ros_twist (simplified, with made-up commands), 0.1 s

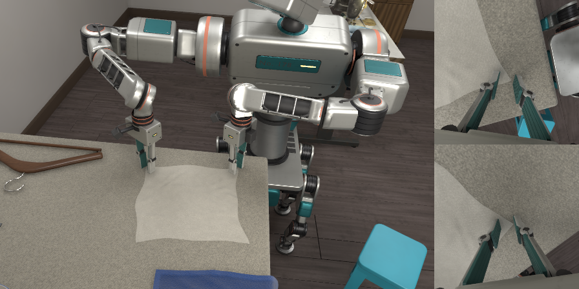R 457 -429 19, 1 0 -100, -57 -82 -1, 29. L 419 -139 19, 1 0 -100, -84 54 -1, 29. Camera 1334 -157 836, -78 -4 -63, -9 99 5

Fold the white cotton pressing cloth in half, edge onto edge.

right_twist: {linear: {x: 0.013, y: 0.023, z: 0.003}, angular: {x: 0.02, y: -0.03, z: 0.00}}
right_gripper: {position: 0.022}
left_twist: {linear: {x: 0.025, y: -0.016, z: -0.005}, angular: {x: -0.02, y: -0.02, z: 0.00}}
left_gripper: {position: 0.021}
